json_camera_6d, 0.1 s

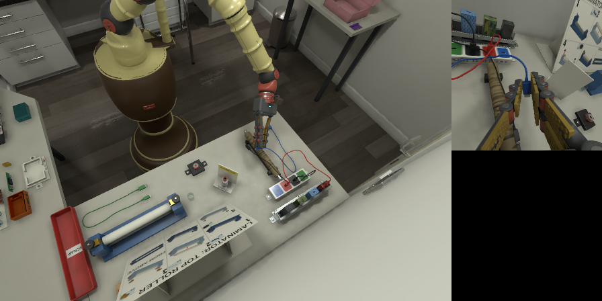R 148 -30 943, -10 99 3, -86 -7 -51, 15. Base. Camera 1757, 4 -47 -88
{"arm": {"position": [0.148, -0.030, 0.943], "rotation": [0.508, 0.076, -0.858, -0.856, -0.067, -0.512], "gripper": 0.015}, "base": [0.000, 0.000, 0.000]}

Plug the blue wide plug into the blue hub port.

{"arm": {"position": [0.155, -0.001, 0.927], "rotation": [0.466, -0.085, -0.881, -0.884, -0.002, -0.468], "gripper": 0.009}, "base": [0.000, 0.000, 0.000]}
